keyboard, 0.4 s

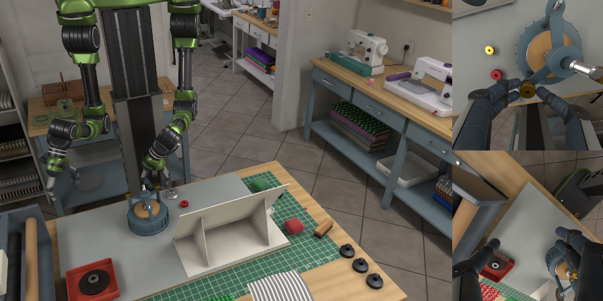R -609 900 1101, 0 100 1, 38 -1 93, 90, tips 0 -54 146, 12 53 146, -12 53 147. L -286 968 1212, 1 100 1, -99 1 -11, 25, tips 0 22 145, 12 -19 146, -12 -20 146. Base. Camera 1971, 0 55 83, 100 0 0

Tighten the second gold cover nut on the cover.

L> d1 s2 q46 x6 thumb 0 -3 0 index 0 4 0 middle 0 3 0
